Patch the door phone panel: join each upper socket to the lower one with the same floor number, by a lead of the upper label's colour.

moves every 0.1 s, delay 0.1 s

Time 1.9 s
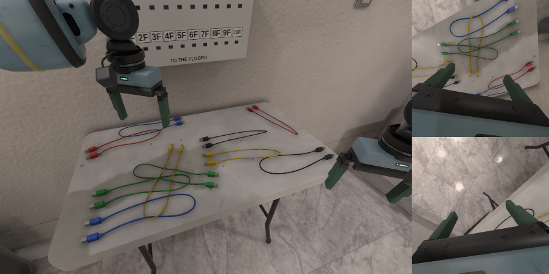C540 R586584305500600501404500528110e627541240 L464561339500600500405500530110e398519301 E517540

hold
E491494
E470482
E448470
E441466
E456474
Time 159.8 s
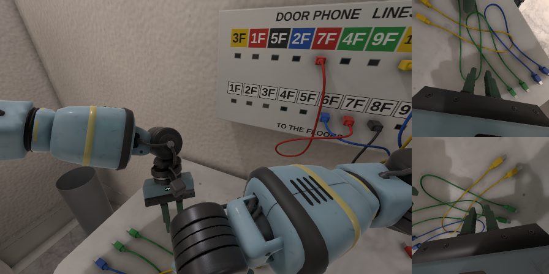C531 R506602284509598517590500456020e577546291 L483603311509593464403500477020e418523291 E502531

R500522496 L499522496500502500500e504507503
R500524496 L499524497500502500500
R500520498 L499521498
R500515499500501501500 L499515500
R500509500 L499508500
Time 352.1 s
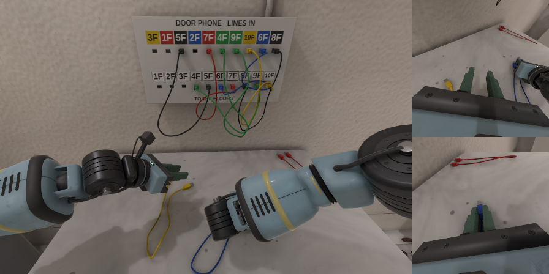C531 R547613339566550557565500424012e569538292 L485589346562554557566505425028e384564276 E502531

R505483500499500501500 L523507493
R513476499499499503500 L534510489500499500500
R521476497498498505500 L539511486500499499500
R527478495499499508500e538474488 L542514484498500498500e529518512
R529480494500501509500 L542514485496501497500e529516511
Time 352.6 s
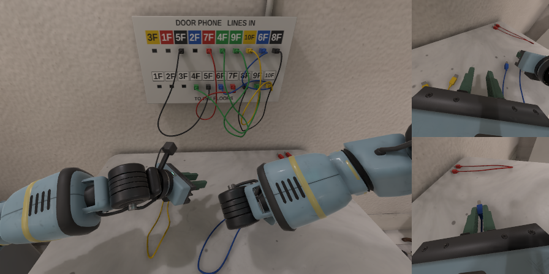C531 R554603338561555557567502426012e578530289 L501594341562553558567503426028e393570280 E502531

R530481493500504509500e542487484 L541516484497501497500e530517509
R529482493501507509500e544499483 L540517483498502497500e529520506
R525484496501508507500e534501485 L534514485499502498500e525516504
R519487499501507505500 L526511488499502499500
R512490501501505503500 L517506492500501499500
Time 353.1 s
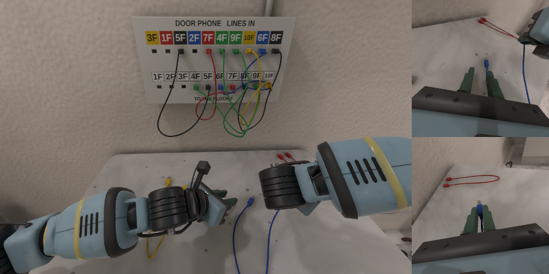C531 R568595335557563552559513420012e599524281 L520601333565553554565497424028e409580285 E502531

R508494500 L510505495
R504497500500501501500 L504502498
hold
L500500500
hold
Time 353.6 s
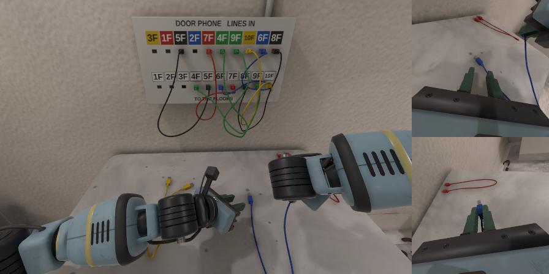C531 R572592335557565550554516418012e603523278 L525603331566552554564497424028e413583285 E502531

hold
R500501500500499500500 L502499497497498501500
R501500501500498501500 L504497494494495503500
R503500501499498502500 L506495493492492505500
R503499502499497502500 L506495492491489506500
R503499502499497502500 L506496492491488506500
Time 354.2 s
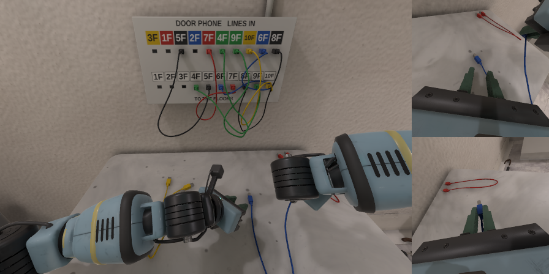C531 R572592335555566551556516419012e605523278 L527602329560559554570494429028e418582287 E502531

R503499502500497502500 L505497494492487507500
R503499502500497503500 L504498497495486507500e528491508
R504498501499497503500e512505494 L504500499499485506500e527493506
R503497501499497503500e513506493 L504503502502485505500
R503497500500498503500e513507493 L505505503504485503500
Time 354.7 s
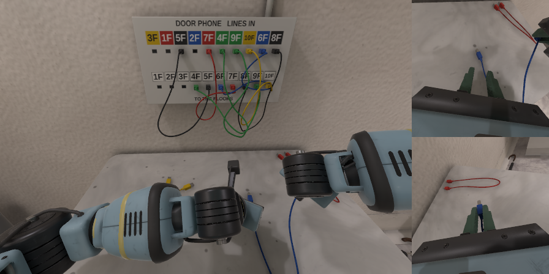C531 R574591336549569553560518422012e610523274 L529601326538571559586496449028e432578291 E502531

R502494499501499503500 L506505503506485501500e524497501
R502493499501500503500 L508506502507485500500e524492502
R502492499501501503500 L510505501508486498500e525491502
R503493498501502502500 L511506501509487497500e524494500
R503495499500503501500 L509505501508489497500e521491500
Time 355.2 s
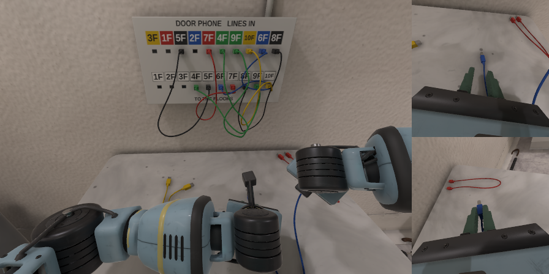C531 R575588336544571555560522423012e615524271 L533603327518564575597501475028e446576291 E502531

R503498500500503500500 L507503500506492498500e517488501
R504501501499503498500 L503502500503496499500e509492501
R505502501499503498500 L501501500
hold
R501501500
